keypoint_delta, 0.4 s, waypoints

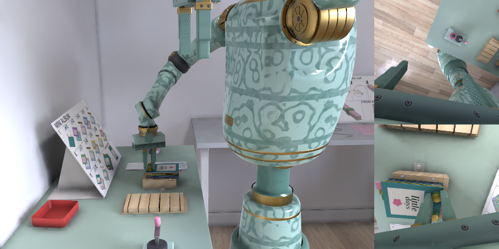R -140 468 1220, 0 100 0, -94 0 -35, 17. L 10 29 638, 0 100 0, -24 0 97, 110. Base. Camera 1321, 0 25 97, 100 1 0

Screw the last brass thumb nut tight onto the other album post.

R500500501514501506486501494 L500500500 B500500500
